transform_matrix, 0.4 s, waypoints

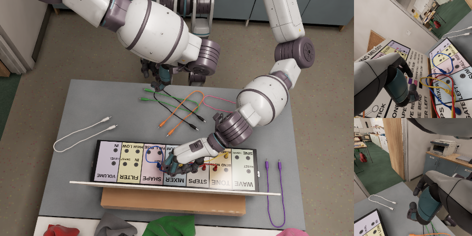R 503 -109 295, 27 -39 -88, -82 -58 1, 12, tips 24 35 134, 26 81 135, 9 54 93. L 788 11 181, 43 -20 -88, -23 92 -32, 12, tips 24 -36 134, 26 -81 136, 9 -54 93. Base. Camera 1063 -10 1194, -43 0 -90, -5 100 3
right matrix: 0.514 -0.816 0.265 0.503 -0.715 -0.578 -0.393 -0.109 0.474 0.012 -0.881 0.295; gripper: 0.012; thumb: 0.024 0.035 0.134; index: 0.026 0.081 0.135; middle: 0.009 0.054 0.093
left matrix: -0.871 -0.234 0.432 0.788 -0.345 0.917 -0.200 0.011 -0.349 -0.323 -0.879 0.181; gripper: 0.012; thumb: 0.024 -0.036 0.134; index: 0.026 -0.081 0.136; middle: 0.009 -0.054 0.093
base: 0.000 0.000 0.000

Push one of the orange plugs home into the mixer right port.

right matrix: 0.638 -0.632 0.439 0.493 -0.508 -0.775 -0.376 -0.064 0.578 0.017 -0.816 0.153; index: 0.026 0.080 0.135
left matrix: -0.871 -0.233 0.432 0.789 -0.345 0.917 -0.200 0.010 -0.350 -0.323 -0.879 0.181; middle: 0.009 -0.054 0.092
